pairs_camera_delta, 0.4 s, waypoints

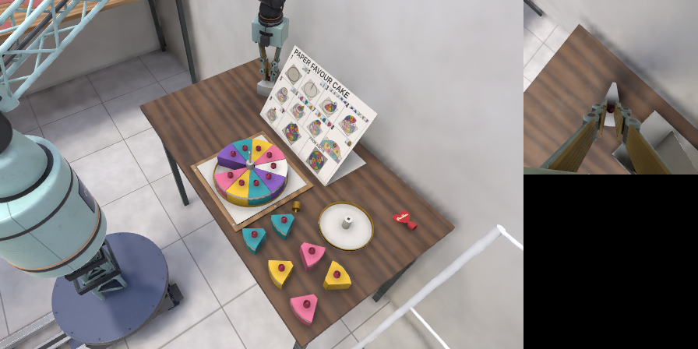R 31 -415 1421, 0 59 81, 92 31 -23, 18. Base. Camera 971, 0 -60 -80

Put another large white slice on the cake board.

position x=-12 y=-3 z=-36 rotation rx=-0.2 ry=+2.0 rz=+2.6 grip=-5 | base forward=+0 left=+0 turn_left=+0.0
